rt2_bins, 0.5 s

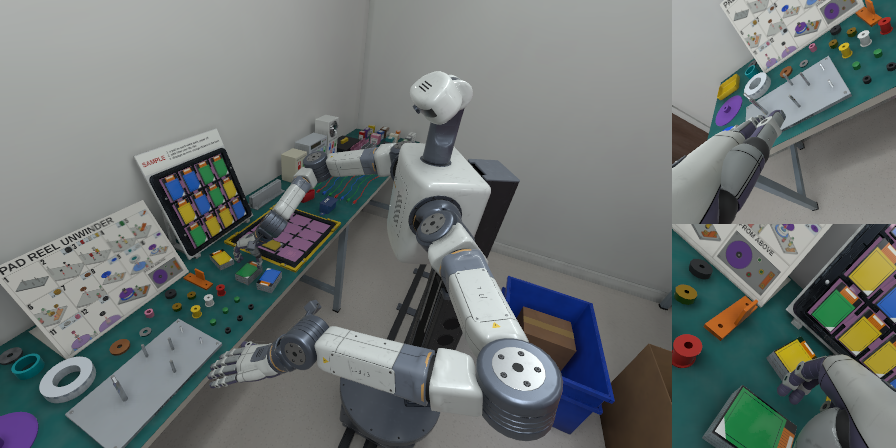R 601 -113 63, 0 -2 -100, 91 -40 1, 67, tips 15 6 125, 24 87 126, 6 88 125, -10 40 66, -21 39 60. L 460 400 172, 0 0 -100, -97 26 0, 29, tips 56 -104 74, 27 -144 97, 4 -153 102, -18 -145 97, -40 -124 84. Base. Camera 347 797 854, -5 -83 -55, -100 2 6

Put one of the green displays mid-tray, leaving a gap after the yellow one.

0 129 130 128 128 127 124 78 128 128 128 128 128 128 128 128 128 128 128 128 128 128 128 128 128 128 128 128 128 179 128 128 128 128 128 128 128 128 128 128 128 128 128 128 128 128 128 128
